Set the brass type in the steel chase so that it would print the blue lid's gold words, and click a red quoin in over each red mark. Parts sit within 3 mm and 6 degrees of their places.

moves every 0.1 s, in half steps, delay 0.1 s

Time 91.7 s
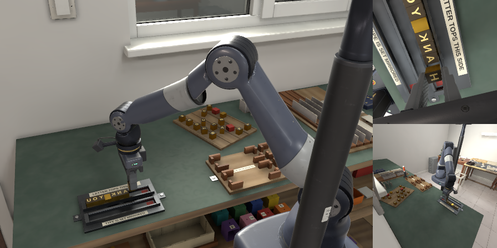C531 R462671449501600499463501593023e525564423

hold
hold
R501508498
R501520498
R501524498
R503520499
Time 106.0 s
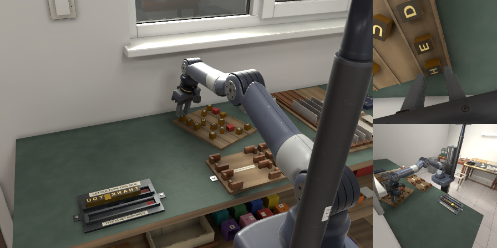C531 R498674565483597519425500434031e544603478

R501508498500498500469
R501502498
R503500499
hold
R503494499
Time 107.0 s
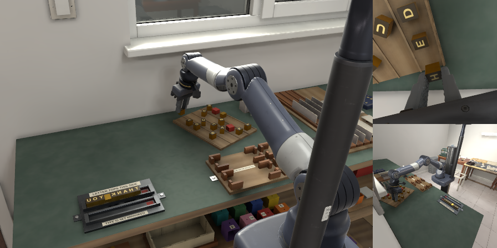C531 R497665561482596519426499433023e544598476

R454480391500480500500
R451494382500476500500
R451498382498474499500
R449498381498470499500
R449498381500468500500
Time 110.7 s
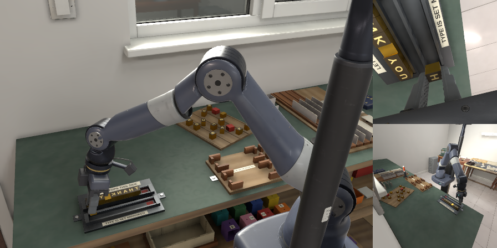C531 R437671424477597490537499407023e519567414

R501522498
R503520499
R500514500
R498508499
R499504497
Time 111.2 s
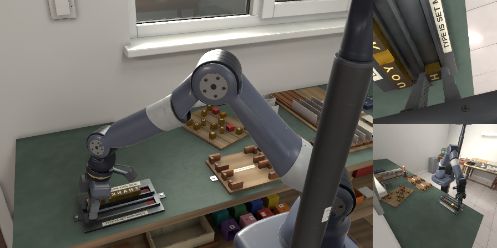C531 R437676424476597491537500407023e517569414

R498500499
R498498499
R501498498500500500510
R501498498500500500508
hold
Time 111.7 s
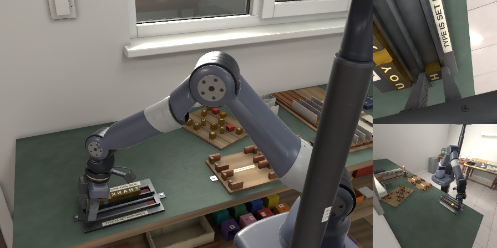C531 R436677424477597491537500407028e516570414

hold
hold
hold
R502482501
R504462505
R515444521
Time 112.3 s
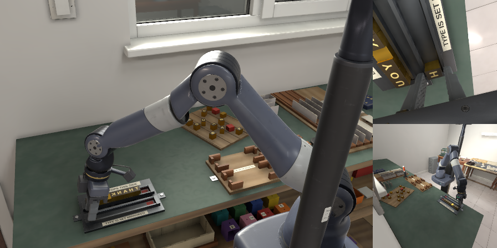C531 R436674424477597491537500407031e516570414

R527442544499504502500
R543456573499508502500
R556480596499510502500
R561494604501512503500
R562498607501514503500
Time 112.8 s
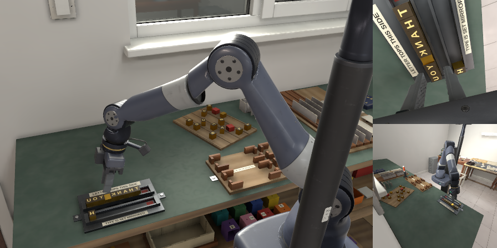C531 R446664442475596492531500405031e526562420

R563498605499516502500
R563500605499516502500
R562498607501518503500
R563498605501520503500
R563498605499520504500
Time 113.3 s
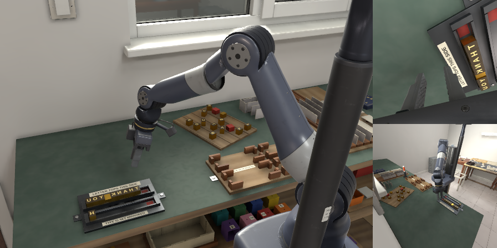C531 R463664471471596495516500401031e535560432

R563498605501520506500
R563498605502520504500
R563500605501520503500
R561500604501520503500
R563498605502520504500
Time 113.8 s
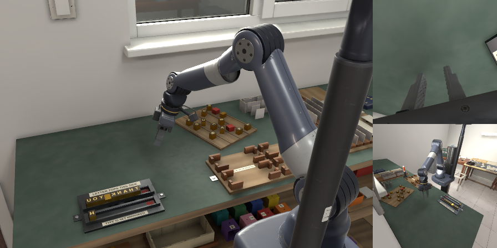C531 R479664500467594501497500400031e543562445

R563498605501520506500
R563498605499520504500
R564500604501520503500
R562498603502520504500
R561498604502518504500
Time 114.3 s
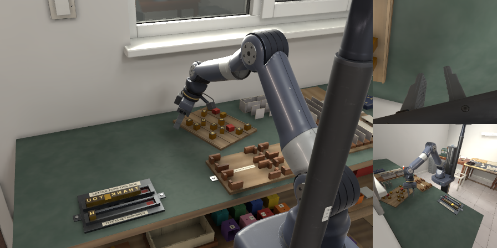C531 R496664530464593507478499402031e550569458

R563498605502518504500
R563500605503516502500
R563498605503514502500
R561498604501514503500
R559500600501512503500
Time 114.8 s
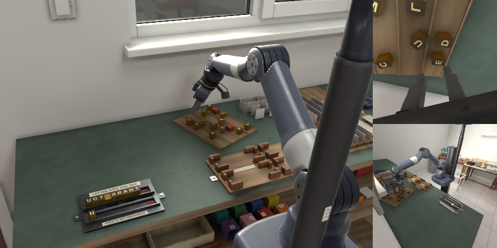C531 R512664559463592514463500407031e557582473

R549510582502510501500
R539516564
R520522535503504502500
R505524510
R500514500
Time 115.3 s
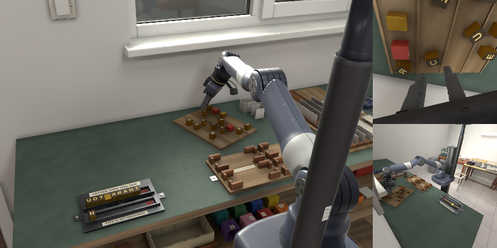C531 R522669576463591517457499410031e562604485

hold
hold
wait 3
R501498496
hold
hold
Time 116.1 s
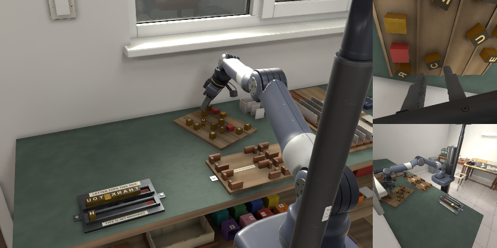C531 R522670576463591517457500410031e562604485

hold
R496502499
R492508502
R494514501
R500518500
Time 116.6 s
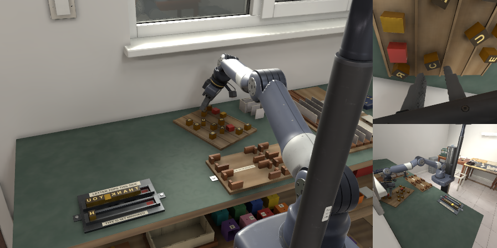C531 R521671577463591517457500410031e562605485

R501518498
R501516498
R501510498
R501506498498500499469
hold
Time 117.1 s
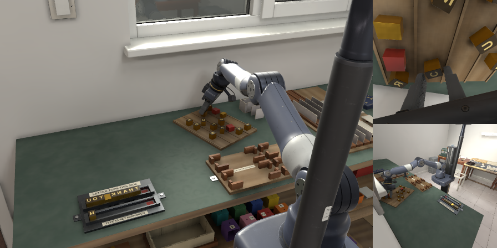C531 R521676577463591517457500410031e562607486

hold
hold
R501494498
R501470498
R499442494
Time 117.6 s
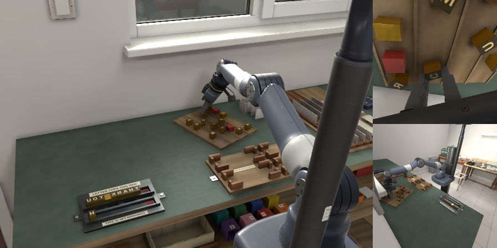C531 R521676577463592517457499410023e561608486

R489428473502506501500
R474432448500514500500
R459454423500522500500
R453482407500528500500
R447494394500534500500
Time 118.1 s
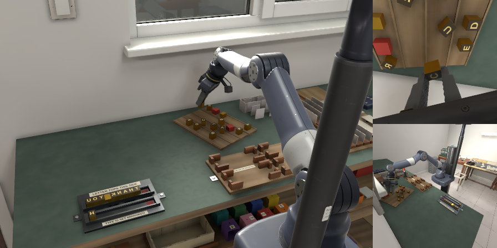C531 R515661567465591521448500414023e559587476

R444496387498542499500
R441498385498548499500
R442500384498552499500
R441500382499554502500
R441498382499558502500
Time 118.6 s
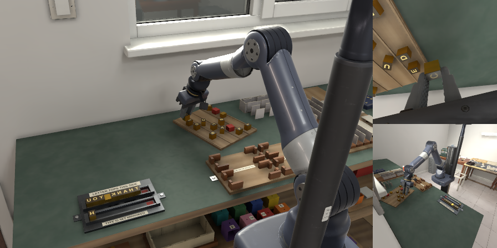C531 R500661537477591533418501442023e550565454

R441498385499562502500
R443498386499562502500
R441500385499564502500
R441498385499564502500
R441498385499564502500
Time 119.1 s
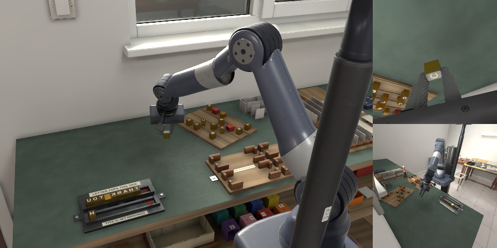C531 R484661505498591541400500495023e538560436

R441498385499564502500
R443500386499564502500
R443500386500562500500
R444500385500558500500
R443500386499556502500
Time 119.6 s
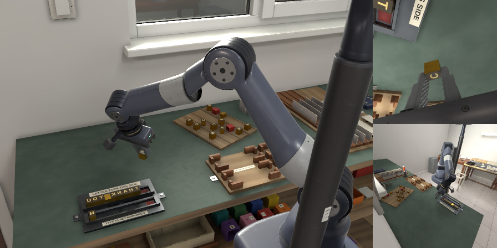C531 R467661474521591536415500552023e523566424

R443500386499552502500
R443500386499548502500
R443500386499544502500
R443502389500538500500
R453518407500530500500
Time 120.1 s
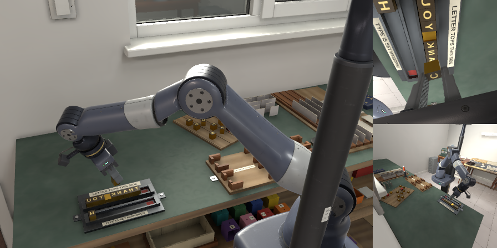C531 R451661442535591522448499585023e509579414

R467536433499520502500
R482540462497510501500
R494534487
R501520498
hold
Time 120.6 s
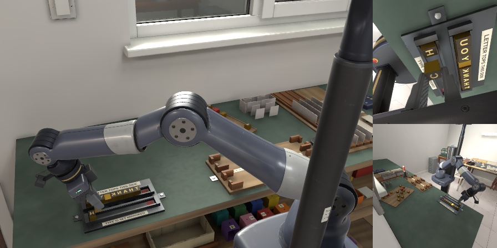C531 R443669426539591515463500593023e501591408

hold
R502498501
hold
hold
R503498502
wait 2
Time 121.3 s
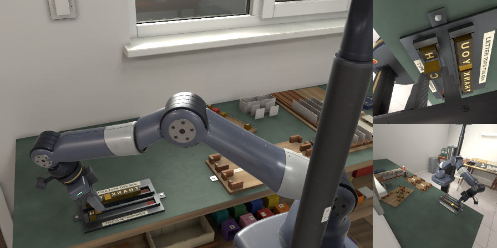C531 R443670426538591515463500593023e500591409

hold
R504510501
R506520502500502500500
R503524502
R502520501
R501514498
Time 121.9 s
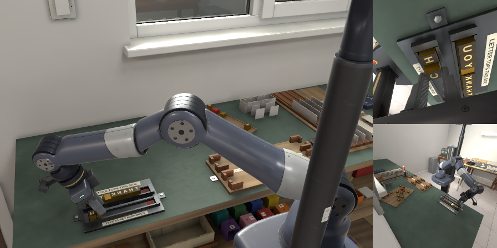C531 R443674427538591515463500593023e500592409

R498510499
R497506498
R497500498
hold
R498498499500500500510
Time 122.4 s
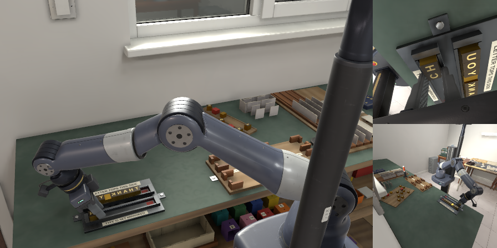C531 R443677427539591515463500593023e499594409

R498498499500500500508
hold
hold
hold
hold
R503482499
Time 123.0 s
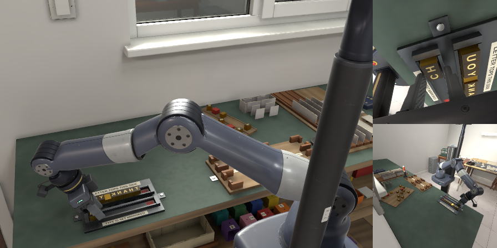C531 R442677426539591515463500593031e499595409

R505464503499500502500
R516446523
R530440549499502502500
R546458576499504504500
R561480597498506506500
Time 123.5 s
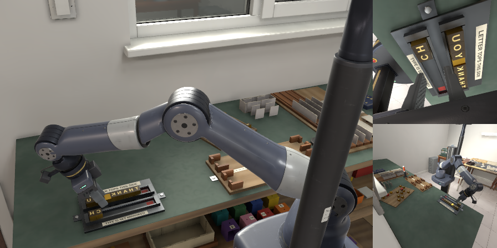C531 R445667431538591514464501593031e503587411

R567494606497506508500
R567498606496508509500
R567498606496508509500
R567496606498508511500
R569498607498510511500
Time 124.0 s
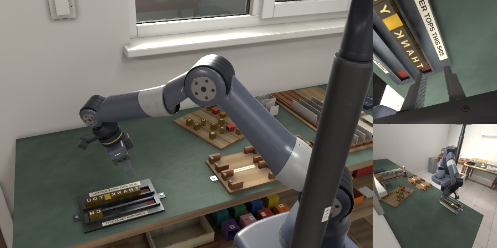C531 R462664460532594509470501595031e516575426

R565498605498510511500
R566498607500510512500
R567498606498510513500
R568498604498510513500
R569498607500510512500
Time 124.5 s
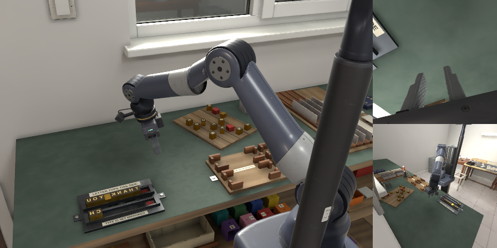C531 R480664489521598504479501598031e528570441

R567498606500510512500
R567498606500510512500
R569498607500510512500
R569498607500508512500
R568498604501508510500
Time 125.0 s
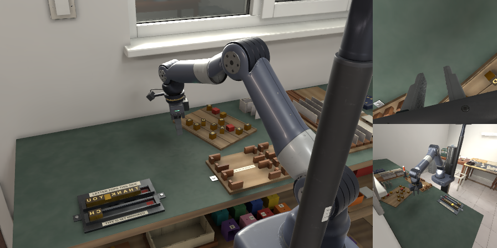C531 R498664519510599501489500599031e539574456

R567498606501508510500
R567500603499508509500
R564502599500506507500
R554514583501504506500
R540526559502502504500
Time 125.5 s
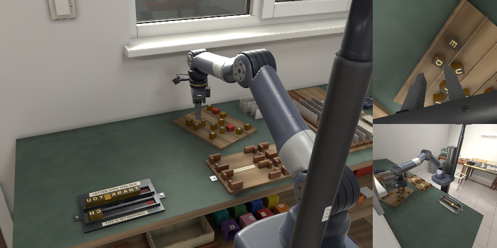C531 R516664548502600499496501600031e549588473

R521530530502502501500
R508528510
R500516500
hold
hold
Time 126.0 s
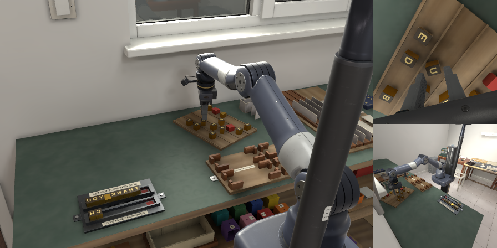C531 R521671556500600500497500600031e551597479

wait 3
R502498497
hold
hold
R501498498
hold
hold
R502506497
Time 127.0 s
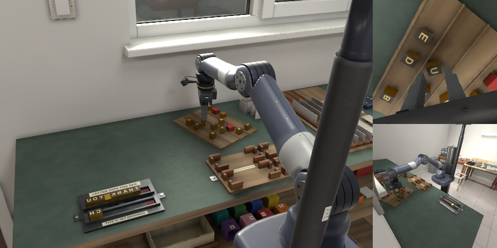C531 R521671556500600500497500600031e551597479

R502516497500502500500
R501522498
R501524498
R501516498
R503508499500502500469
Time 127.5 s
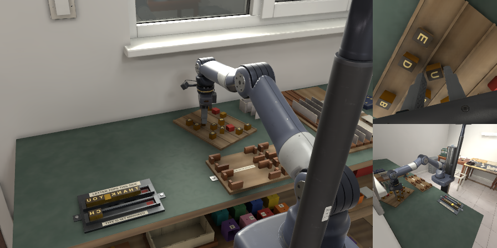C531 R521676556500600500498500600031e551598479

R503502499
R501500498
hold
R501494498
R501468498
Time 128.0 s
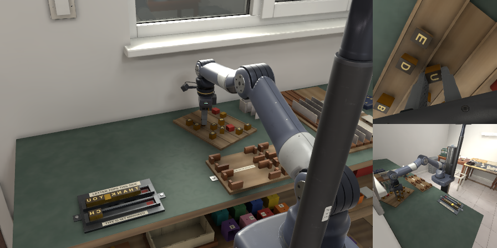C531 R521677556500600500499500600023e551599479

R499440494
R488428478502498501500
R473434454
R456456424500496500500
R444480404498494499500
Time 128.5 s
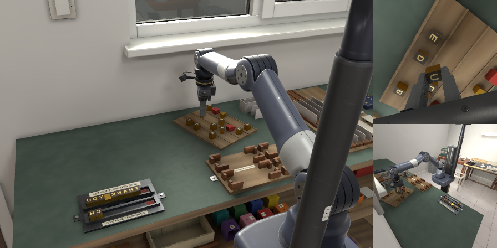C531 R518664551500600501498499600023e550588474

R438492393498492499500
R438496390499492502500
R438498393499492502500
R438496393500490500500
R438496393500490500500
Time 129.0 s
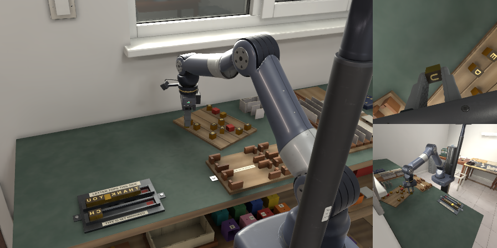C531 R502662523500600500491500600023e544571457

R438498393497490501500
R438498393497490501500
R438496393500488500500
R440498394500488500500
R438498393499490502500
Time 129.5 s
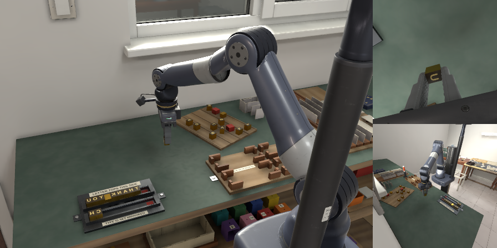C531 R485662493501600500481500598023e538563442

R438498393499490502500
R440496394500490500500
R438498393498490499500
R440498394497490501500
R440498394499492502500
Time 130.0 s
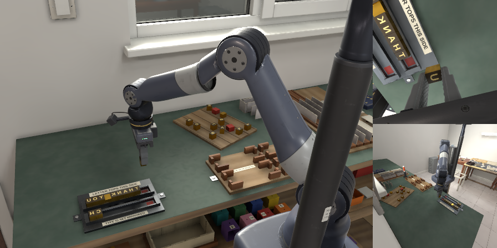C531 R467661464501600500471500596023e531561428

R440498394500492500500
R438500393500492500500
R441506400499494502500
R454522420499496502500
R469536444
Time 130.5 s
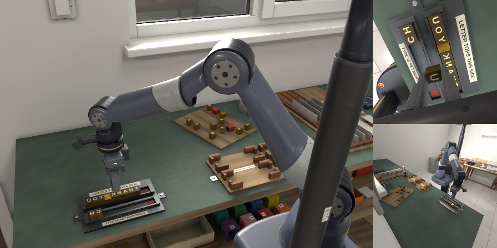C531 R451662435501600500464500593023e522564416

R487538472
R498530492
R502514501
R502502501500498500500
hold
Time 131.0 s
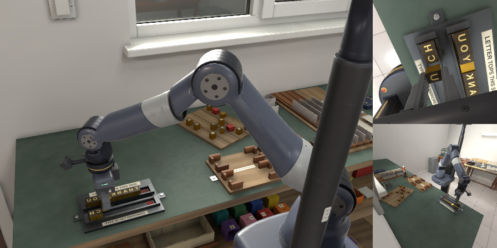C531 R446671428501600500464500593023e517569413

hold
hold
hold
R503498502
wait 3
R503512499
